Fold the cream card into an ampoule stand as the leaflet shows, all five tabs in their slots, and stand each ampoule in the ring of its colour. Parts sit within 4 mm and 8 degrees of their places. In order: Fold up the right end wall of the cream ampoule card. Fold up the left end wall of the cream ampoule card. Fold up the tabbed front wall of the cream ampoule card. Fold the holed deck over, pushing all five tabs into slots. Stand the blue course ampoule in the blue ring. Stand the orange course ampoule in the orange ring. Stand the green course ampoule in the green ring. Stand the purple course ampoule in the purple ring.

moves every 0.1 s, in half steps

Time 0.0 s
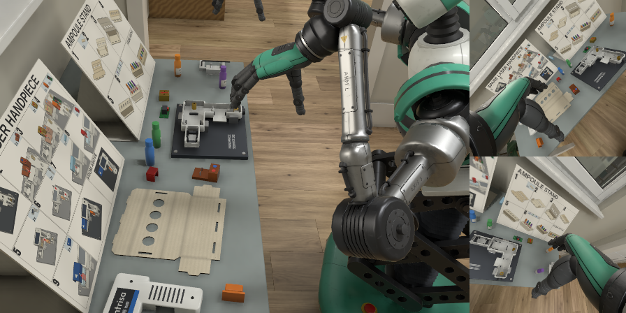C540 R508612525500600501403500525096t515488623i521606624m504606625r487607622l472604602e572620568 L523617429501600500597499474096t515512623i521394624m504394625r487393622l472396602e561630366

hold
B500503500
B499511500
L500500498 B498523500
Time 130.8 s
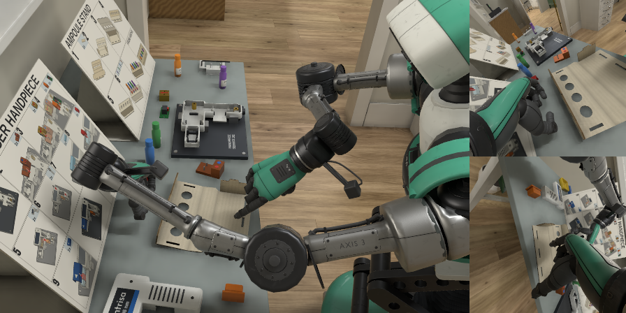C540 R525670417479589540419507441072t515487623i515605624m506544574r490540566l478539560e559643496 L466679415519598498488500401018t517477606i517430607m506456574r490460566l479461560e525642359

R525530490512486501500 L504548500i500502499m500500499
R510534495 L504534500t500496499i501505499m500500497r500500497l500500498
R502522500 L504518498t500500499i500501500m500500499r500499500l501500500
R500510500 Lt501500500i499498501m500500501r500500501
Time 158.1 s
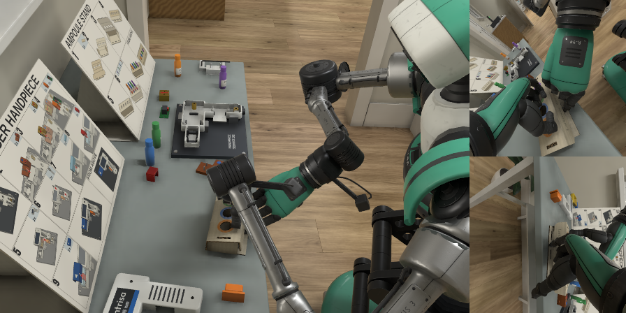C540 R527679418462583540433505426072t515487623i515604624m506544574r490540566l478539560e562644501 L513673410500600501490501401020t517476606i516426610m506456574r490460566l478461560e550657322

R495516512520466503500e502476524 Li499496502
R495516512520466503500e502474524 Li500497502
R495516512520466501500 Li500499501
R495516512520468501500i508489503 Li500501500
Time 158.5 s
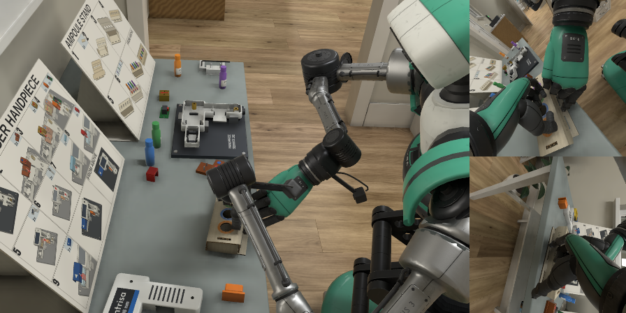C540 R525678419447576538451509413071t515487623i515603625m506544574r490540566l478539560e562640507 L513674410500600501490501401020t517476607i516425611m506456574r490460566l478461560e550657322

R495516510518472501500 Li500502499
R499518508514482499500 Li501503498
R500518506 Li501504498
R502518506
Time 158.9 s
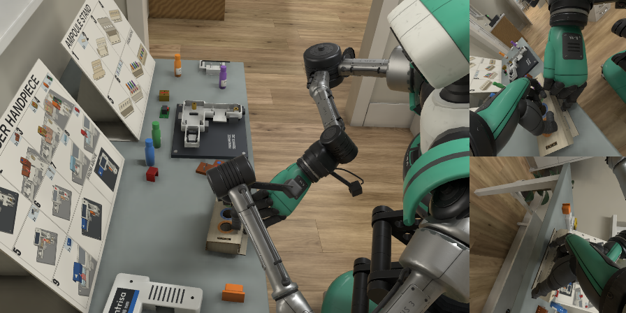C540 R523678420440572535462513408071t515487623i515602625m506544574r490540566l478539560e564638509 L513674410500600500490500401019t517476607i517428609m506456574r490460566l478461560e550657322

Li500503499
Li500502499
Li500502499
hold
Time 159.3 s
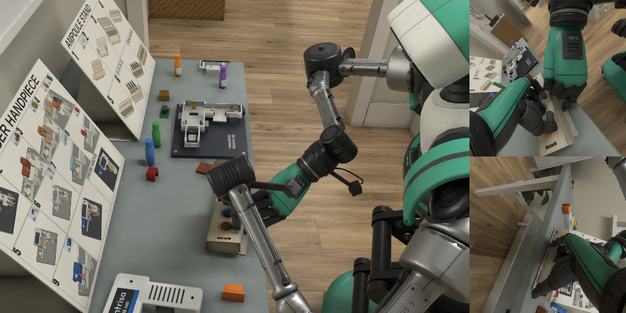C540 R523678420440572534463513408071t515487623i515602625m506544574r490540566l478539560e564638510 L513674410500600500490500401017t517476607i517430608m506456574r490460566l478461560e550657322

hold
hold
Ri509490503
L498504500
hold
hold
Ri509489503
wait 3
Li500500501
Ri510489503
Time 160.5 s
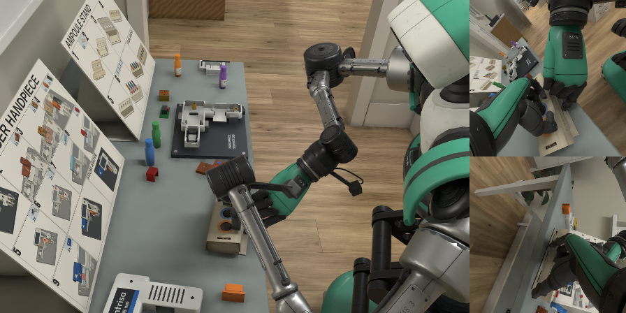C540 R523678420440572534463512408071t515487623i515602625m506544574r490540566l478539560e564638510 L513674410500600500490500401017t517476607i517431607m506456574r490460566l478461560e550657322

hold
Li500499501
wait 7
Li499499501
hold
Li499499500
hold
hold
Ri511489503 Li499499501
hold
hold
hold
Li499498501
hold
hold
hold
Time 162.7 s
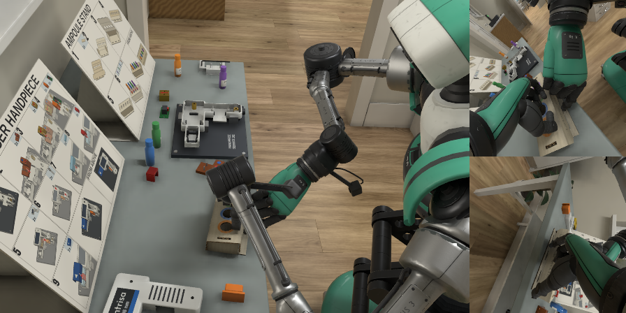C540 R523678420440572534462512408071t515487623i515602625m506544574r490540566l478539560e564638510 L513674410500600500490500401017t517476607i517430607m506456574r490460566l478461560e550657322

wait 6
Ri510489503 Li499499500
hold
hold
hold
hold
Li499499501
hold
hold
hold
hold
hold
L498504502
L500506502
L500508500
L500508500
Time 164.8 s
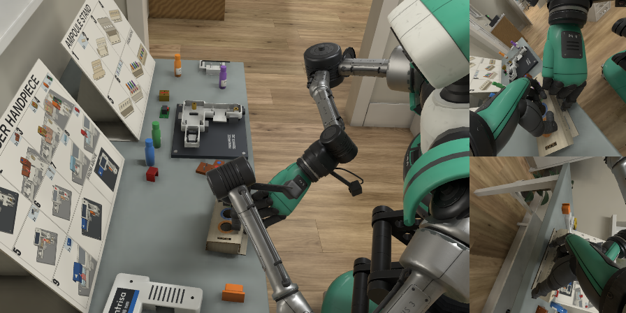C540 R523678420440572534462512408071t515487623i515602625m506544574r490540566l478539560e564638510 L513675410500600500490500401017t517476607i517431607m506456574r490460566l478461560e550657322

L498508500
L498508500
hold
L500508500
hold
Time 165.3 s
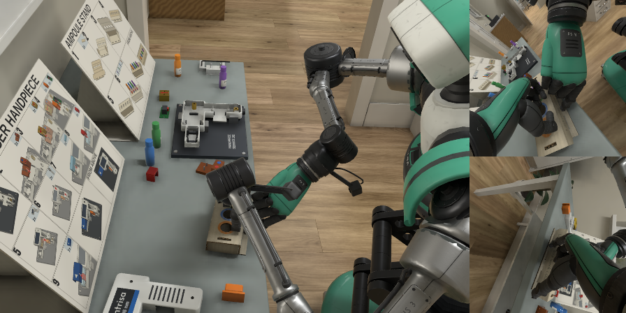C540 R523678420440572534462512408071t515487623i515602625m506544574r490540566l478539560e564638510 L513676410500600501490501401017t517476606i517431607m506456574r490460566l478461560e550657322

L498510500i499498502
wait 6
Li499498503
hold
hold
Li499497503
hold
hold
hold
Li499496503
hold
hold
hold
hold
hold
Li499495503
hold
hold
hold
hold
hold
Li498495504
hold
hold
hold
hold
Li498494503
hold
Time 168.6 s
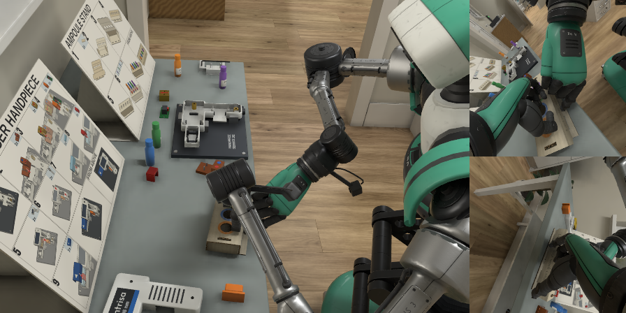C540 R523678420440572534462512408071t515487623i515602625m506544574r490540566l478539560e564638510 L513676410500600501489501401017t517476606i517431608m506456574r490460566l478461560e550657322

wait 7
L498516500
L498522500
L498524500i498494504
L498524500i498494504
R502514506
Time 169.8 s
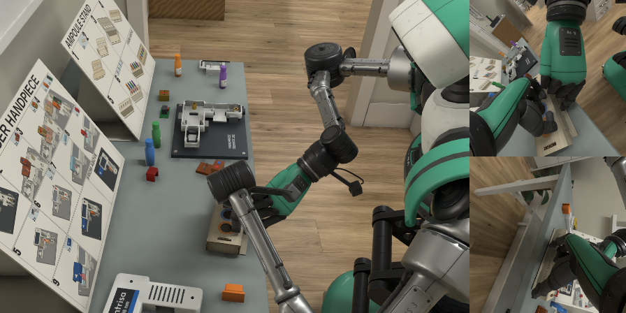C540 R523678420440572535462512408071t515487623i515602625m506544574r490540566l478539560e564638510 L513676410500600501490501401017t517475606i517430607m506456574r490460566l478461560e551658322

R502508506507498491500
R502502504i509489503
R500498504 Li498494505
R500496504
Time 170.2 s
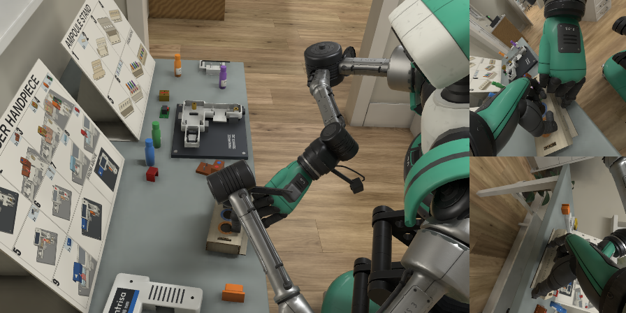C540 R524676420441573535463514408069t515487623i520598626m506544574r490540566l478539560e563637509 L513676410500600501490501401017t517475606i517430607m506456574r490460566l478461560e551658322

R498494504i505494501
hold
Ri496508498 Lt500501501i498493505
Ri493513497 Lt500501502
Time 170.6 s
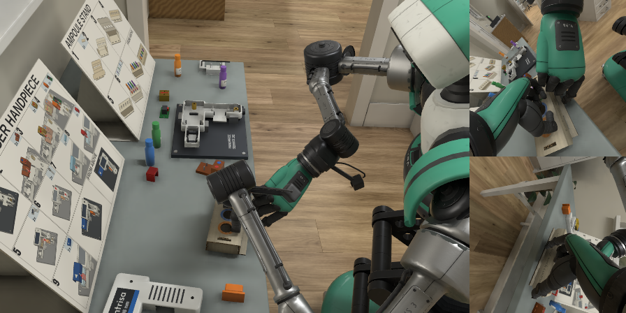C540 R524675420442573536463517408067t515487623i524593627m506544574r490540566l478539560e563636509 L513676410500600501490501401017t517476606i517431607m506456574r490460566l478461560e551658322

Ri493512497
Ri494506498 Li498493506
Ri497502499
hold
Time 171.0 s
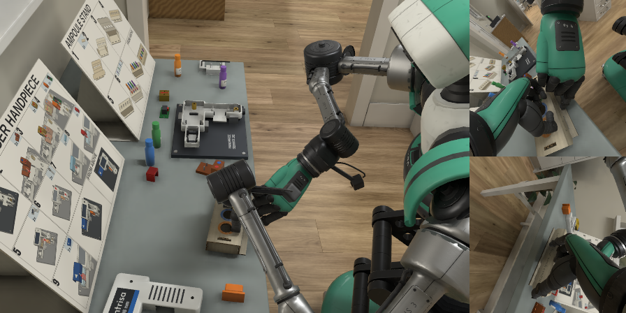C540 R524675420442573537463517408073t515487623i516605624m506544574r490540566l478539560e563636509 L513676410500600501490501401017t517476606i517431607m506456574r490460566l478461560e551658322

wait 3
R496504500 Li498492506
R494504500
hold
Lt500500502i498491505
hold
R498502500 Lt499503502i497488505
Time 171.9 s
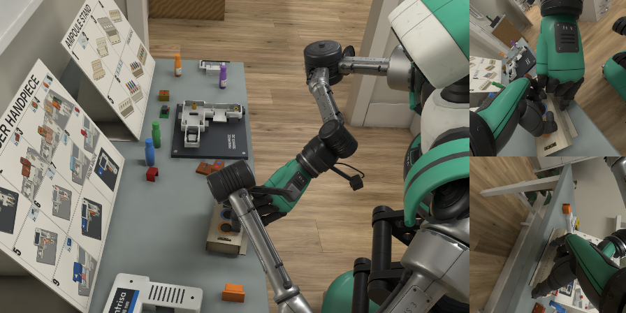C540 R524676420442573537463517408073t515487623i516605624m506544574r490540566l478539560e563636509 L513676410500600501490501401017t517476606i517431607m506456574r490460566l478461560e551658322

R502498498496508496500 L498518500t499506503i497486505
R506496494491518493500 L498512500t499505502i497487505
R507492491487526489500 L498504500t499511502i497481504
R509490489485532489500 L500496498t498510501i497482503
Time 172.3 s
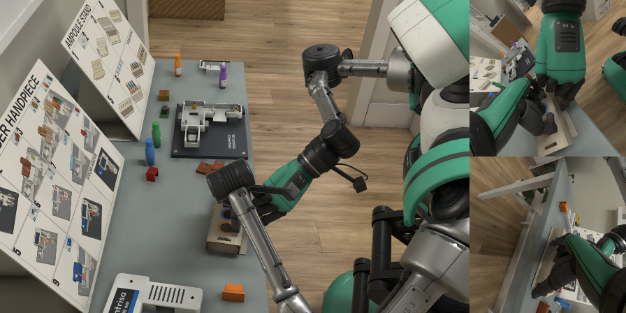C540 R525675419449577538454514412073t515487623i516605624m506544574r490540566l478539560e562638507 L513675410500600501489501401024t516480608i516426609m506456574r490460566l478461560e550657322

R511490489485534487500e488508471 L500478500t498508500i497484502
R513490489485532487500 L500462500498498500500t500500498i498492500
R513488489485532487500 L494452496498488500500t501497498i501506498
R513490489485532487500 L489456489500478500500t501496499i502512497
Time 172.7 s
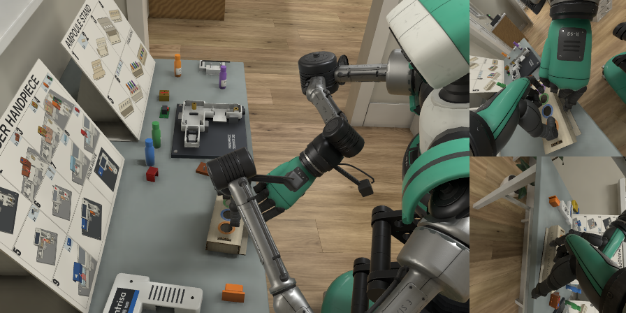C540 R528673417466585539436509424073t515487623i516605624m506544574r490540566l478539560e560640501 L512669410500600500493500400035t516485607i514412610m506456574r490460566l478461560e548655323

R513490489485534487500 L485464485500470500500i502511497
R513490489485532487500 L483470485500466500500
R511490491485532487500 L483474487500466500500
R508486499485532487500e493494490 L485478487500472500500i500501500
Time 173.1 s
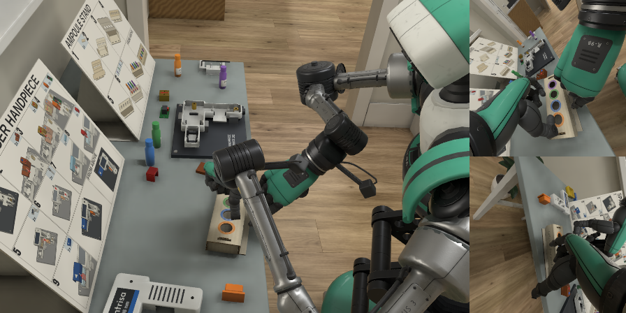C540 R531671415483592535421508440073t515487623i516605624m506544574r490540566l478539560e559643496 L509662407500600500515500401028t516483607i516423607m506456574r490460566l478461560e548652320

R500466528481530487500e502476528 L489486491500478500500
R486446559475526490500e518480561 L491490493500486500500
R480434580471524490500e536492578 L498494498500492500500
R478432584471522490500
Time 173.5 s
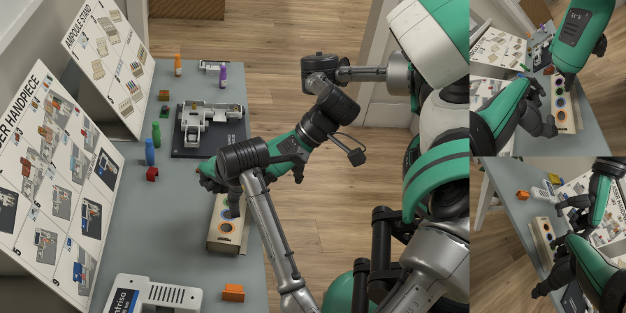C540 R530662424496598521411506455073t515487623i516605624m506544574r490540566l478539560e562640505 L507660405500600500526500404027t516483607i516423607m506456574r490460566l478461560e548651319

R478434580473520490500
R481442574477518490500
R484454557483514493500 L500502500
R489468539488510495500
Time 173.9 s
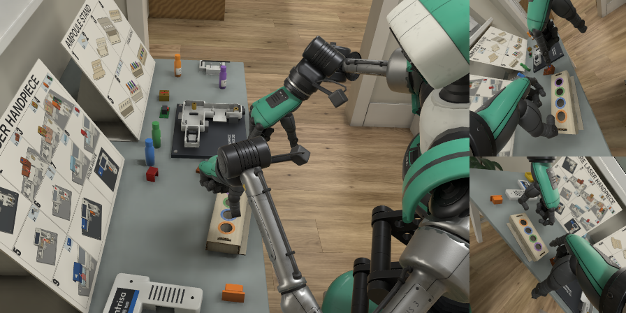C540 R526649438504600505406505466073t515487623i516605624m506544574r490540566l478539560e570639517 L507659405500600500527500404027t516483607i516423607m506456574r490460566l478461560e549651318

R495484518494506496500
R498496506
R500500500
hold
hold
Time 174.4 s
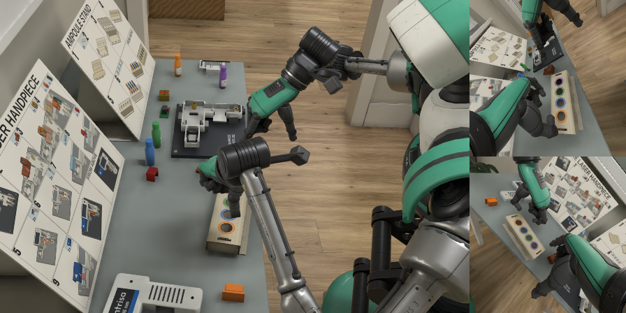C540 R526647441505600502405506468073t515487623i516605624m506544574r490540566l478539560e571639518 L507660405500600500527500404027t516483607i516423607m506456574r490460566l478461560e549651319

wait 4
R502498500 L502498500
hold
hold
R502500500
hold
hold
Lt501502503i500497505m500500504
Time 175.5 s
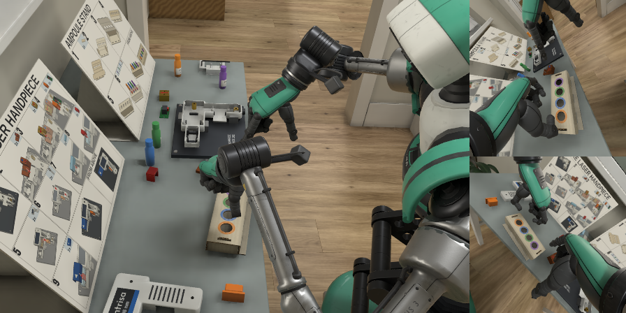C540 R526647441505600502405506468073t515487623i516605624m506544574r490540566l478539560e571639518 L507659405500600500527500404027t516483607i516423607m506456574r490460566l478461560e548651319

Lt502509512i501488514m499495522
Lt501519516i503478516m498473543
Lt497525512i505477510m500448544
Lt499519505i506485503m501445527
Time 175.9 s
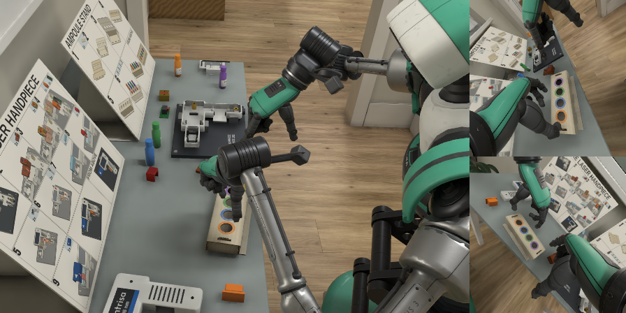C540 R526647441505600502405506468073t515487623i516605624m506544574r490540566l478539560e571639519 L507659405500600500527500404069t517501623i519401624m504432617r490460566l478461560e548651319

Lt499511500i505494500m502466507
Lt500504499m501483500
hold
hold
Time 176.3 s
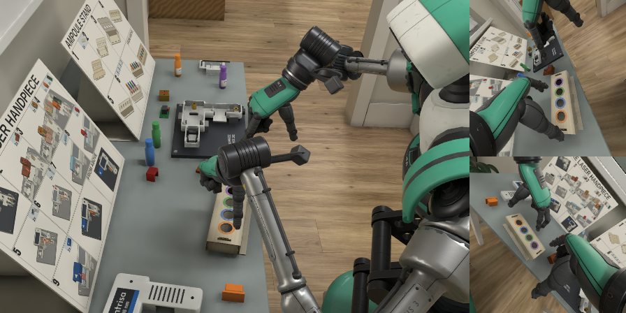C540 R526647441505600502405506468073t515487623i516605624m506544574r490540566l478539560e571639519 L507659405500600500527500404096t515512623i523395625m506395625r490460566l478461560e548651319

Ri501500500m500500504
Ri504500500m499505522
Ri506501500m498528543
Ri507502500m497551544
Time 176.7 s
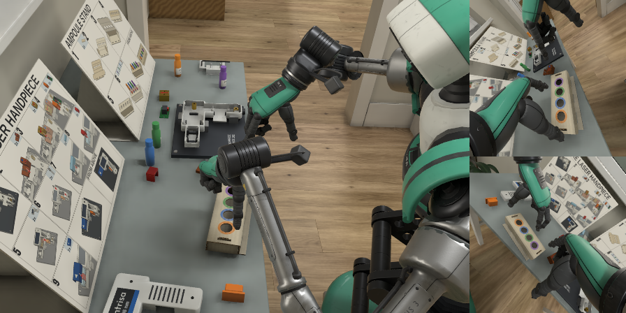C540 R526647441505600502405506468074t515487623i519603625m505549599r490540566l478539560e571639519 L507659405500600500527500404096t515512623i523396625m506394625r490460566l478461560e548651319

Rm501554527
Rm503537507
Rm502517500
hold
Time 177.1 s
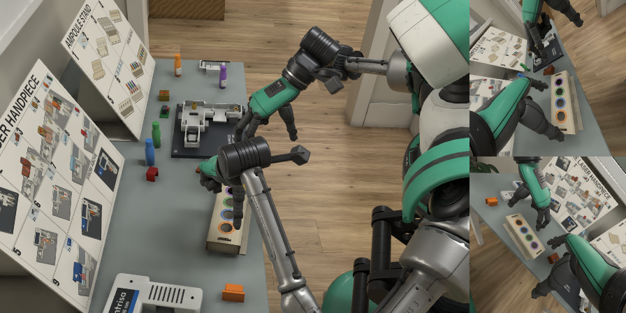C540 R526647441505600502405506468096t515487623i524606624m506604625r490540566l478539560e571639519 L507659405500600500527500404096t515512623i523396625m506394625r490460566l478461560e548651319

hold
hold
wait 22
R488500527500506502500t500502501i500499501m500498500 L515504491494504498500
R474500556500512504500t500504502i500498501m500497500 L529514484488510499500
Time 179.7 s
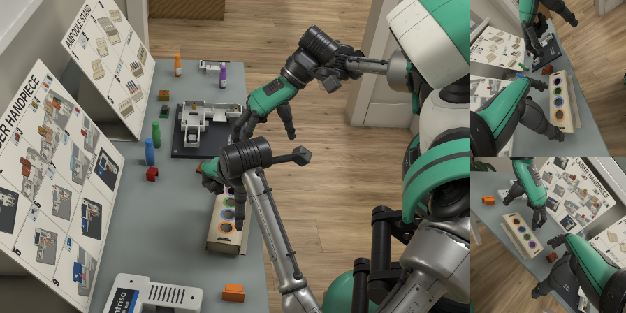C540 R525647442505600502405505469096t515488623i524605624m506606625r490540566l478539560e572639519 L508660405501600499526499403096t515512623i523396625m506394625r490460566l478461560e549651318

R462502583500516504500t500507502i500499500m500499500 L535530483488510497500
R457502595500518504500t500511503i500498501m500498501r500500498l501500498 L527542486490508497500
R453502600500520504500t500503500i500496500m500495500r500500499l501500500 L515542491
R453502600502520506500t500503501i500497501m500498500 L506536498498502500500
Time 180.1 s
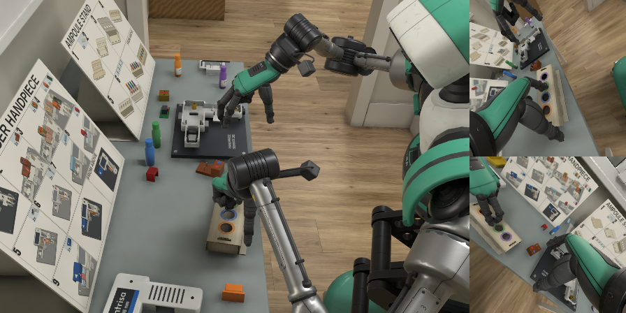C540 R515648463502600501401502483089t515497625i524600626m506601626r490540565l479539559e581639528 L514668401502600492520491402096t515512623i523396625m506394625r490460566l478461560e552651315

R453502600502520506500t500497499i500498500r500500501l500500501e542490531 L502526500
R455502601500520506500t500502499i500496500m500496500e538488527 L498518500
R455500601500520504500t500501499e532490522 L496510498
R453504600500520504500t500503500i500496500e525494516 L490510497
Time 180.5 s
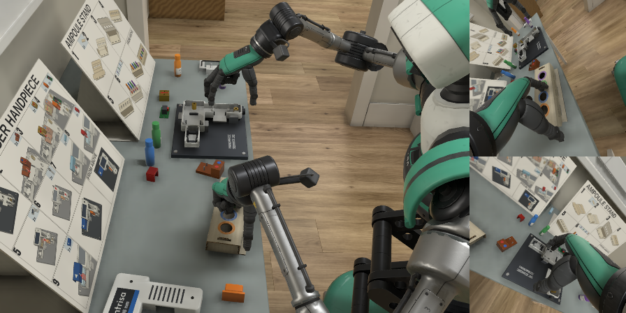C540 R506648484499600501400499497085t515498624i524596626m506597626r490540566l479539560e588637533 L514670401501600493520493402096t515512623i523396625m507394625r490460566l478461560e554652314

R451504600502520506500t500504500i500496500m500496500 L479508493
R453504600502520506500i500496500m500496500 L473508490
R453502600502520506500t500503500i500496500m500496500 L471506488m498500501
R451502598500520506500t500503500i500496500m501495500 L471506488m497501502
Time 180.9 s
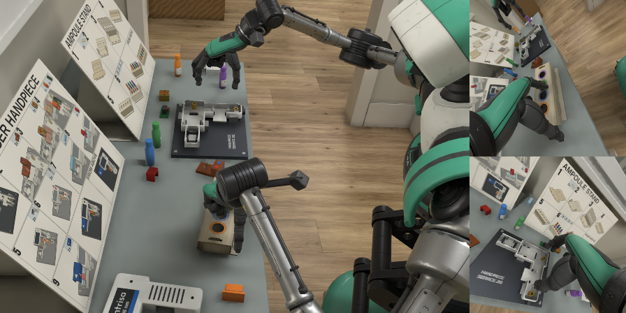C540 R496648505496600503401496511076t515502625i524591626m506593626r490540566l479539560e592636535 L509671400501600493519493402096t515512623i523396625m508391624r490460566l478461560e553651315

R451502598500520506500t500504500i500496500m501495500 L477506492m497502502
R453502600502520506500i500496500m500495500 L486506495m497504502
R453502600502518506500t500503500i500496500m500495500 L494500496m497505502
R453502598502520506500t500503500i500496500m500495500 L498492496t500498501i500501500m497507502
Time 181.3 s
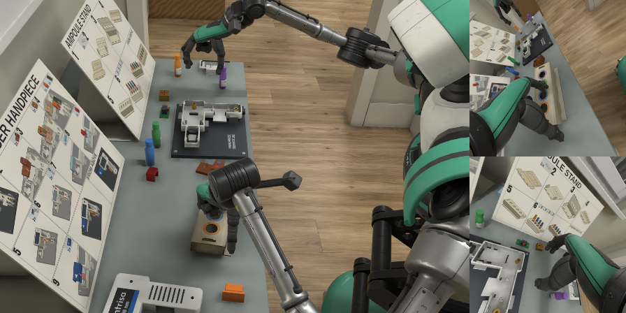C540 R486649525493600503403492524066t515506625i524586626m506587626r490540566l479539560e590636535 L506670399501600493519493402096t515512623i523396625m506392626r490460566l478461560e552651315

R453500596502520506500t500503500i500496500m500495500 L500476498m498508501
R453500598502520506500t500506500i500496500m500495500 L500460500t500496501i500502500m500505499
R453500598500520506500t500504500i500496500m500495500 L500446500t500499500i500498499m502499499
R453502598502520506500t500505500i500495500m500495500 L500440502t500493502i500501500m502502500r500500498l501500499
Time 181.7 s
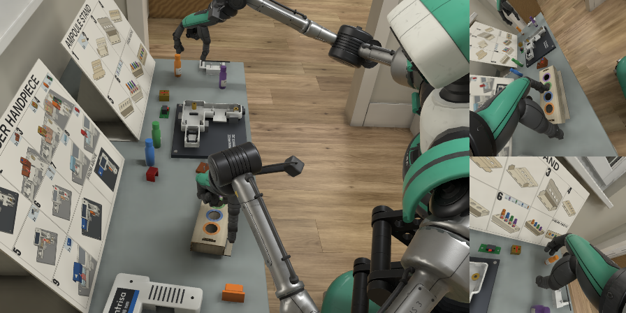C540 R476649546491599504408490538055t515511625i524581626m506580626r490540566l479539560e584634531 L506662399501600492520492402094t515509624i523402627m506398626r490460566l478461560e549650317

R453502598502520506500i500495500m500495500 L495442508500498500500t500497501i501499499m501503500r500500499l501500500
R453504596502520506500t500504500i500495500m500495500 L489450515500496500500t500494501i501498499
R458514585502518506500t500504500i500496500 L480462528500492500500t500498499i501496498m500504499r500500501
R465528569502514506500t500504500 L473472538502488500500t500498499i500498498m500504500
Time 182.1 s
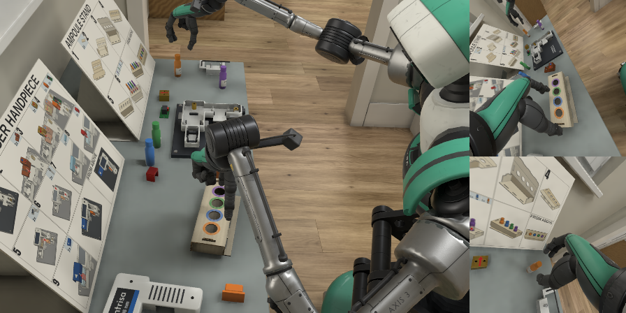C540 R467652565489599506414487549045t515515625i523575626m506575626r490540566l479539560e573627524 L503652403502600492524492403084t515503625i523405627m506403625r490460566l479461559e543647322

R479536540504508504500t500504500 L462484551502486500500t500498499i500502498m500505500
R491536513t500503499i500497499m500498499 L456494559502484502500t500498500i500496499m500501500
R498524500t500508499i500495499m500496499r500501498l500500498 L453498566502482502500t500492501i500497500m500505500r500500499l500500499
Rt500501500i501500500m500500499r500501500l501500500 L451498566504480504500t500495500i500503499r500499500l500500501
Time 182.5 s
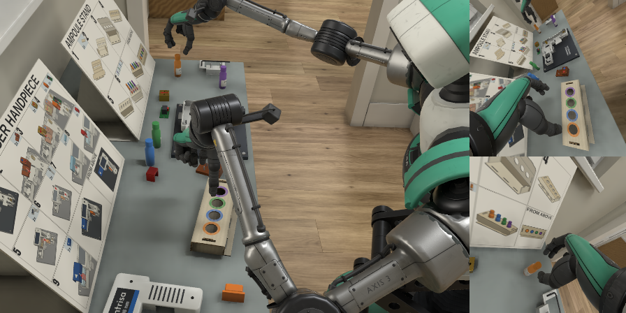C540 R465658568488599508415485551036t515521624i524572625m506572625r490540565l479539559e570627521 L494651416503600493535493407078t515498625i524402626m506407625r490460566l479461559e535647334

Ri500502500m500502500r500500501l501500500 L451498566504480504500t500496500i500509499m500505500r500499500l500500501
Rr500500501l500500501 L451500566504480504500t500497500i500508499m500505500r500500501
Ri500501500m500501501 L451500568504480502500t499496500i500503500m500505500
L451500568504480502500i500505500m500505500l500500499
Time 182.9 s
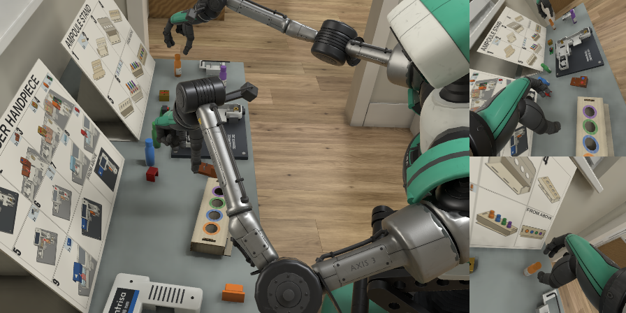C540 R465658568488599508415485551041t515519624i524574625m506575625r490541566l479539560e570627521 L483651429503600496548495412066t515494625i523411626m506414625r490460567l479461560e529645346

L451500568502480504500t500497500m500505500
L451500566502480504500t500497500i500506500m500505500
L451500568504482504500t500496500i500504500m500505500
L449502568504482504500t500494500i500505500m500505500
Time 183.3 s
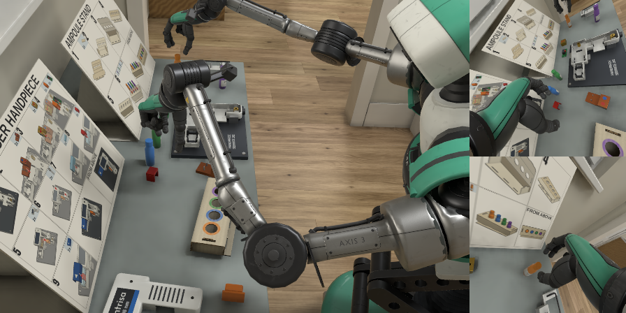C540 R465658568488599508415485551041t515519625i524574625m506575626r490541566l479539560e570627521 L473651443502600497559497419056t515490625i523417626m506420625r490460567l479461559e526641360

L449502568504480504500t500496500i500505500m500505500
L451504566504480504500t500496500i500505500m500505500
L456514559504482504500t500496500i500505500
L462528551502484504500t500496500i500504500
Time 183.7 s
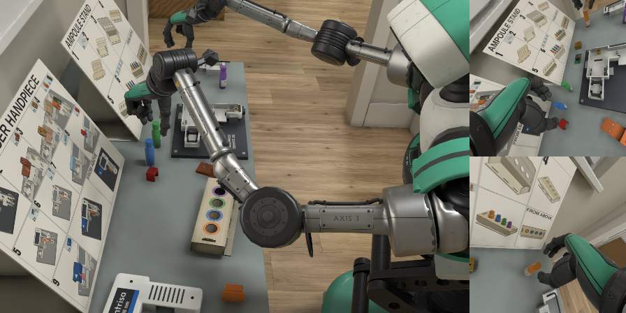C540 R465658568488599508415485551041t515519625i524574625m506575626r490541566l479539560e570627521 L463653456501600499569499428045t515484625i523424626m506425625r490460567l479461559e524636374

L476538530t500496500
L489538511502496502500t500497499i500502499m500502499r500500499
L498526500t501492499i500504499m500504499r500500497l500500498
Lt500499500i501500500m501500500r500500499l501500500
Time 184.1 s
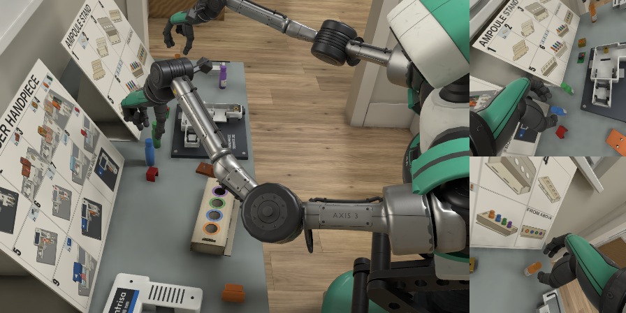C540 R465658568488599508415485551041t515519625i524574625m506575626r490541566l479539560e570627521 L461659459500600500571500430036t515478624i523427625m506428625r490460565l478461558e525638377

Li500499501m500499501r500500501l500500501
hold
Lm500499500
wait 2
L496512496t500498500i500502500m500501500
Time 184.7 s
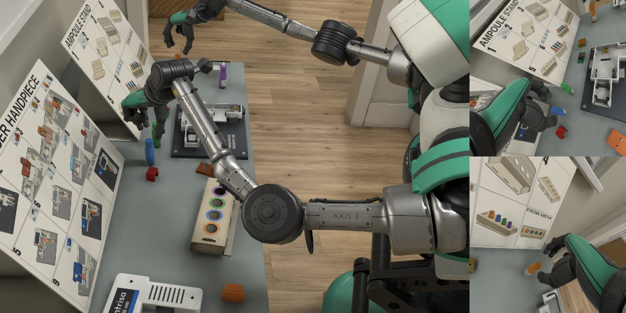C540 R465658568488599508415485551041t515519625i524574625m506575626r490541566l479539560e570627521 L461660459500600500571500430040t515480624i523426626m506426625r490460566l478461560e525638377

L492526495t500493499i500504499m500503499r500500498l501500499
L494534494t500495500i500506500m500505500r500500499l501500500
L498528498t500496500i500506500
L500520500t500497500m500504500r500500501
